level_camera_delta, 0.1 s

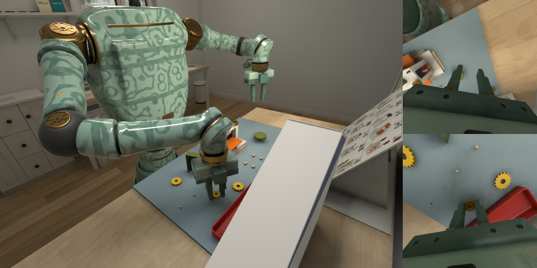R 14 405 381, 2 100 1, 96 -2 27, 23. L 229 289 810, 1 100 0, 97 -1 22, 34. Base. Camera 450, -3 49 87, 100 7 0

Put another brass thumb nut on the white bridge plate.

R499473529500471500477 L500500500 B500500500
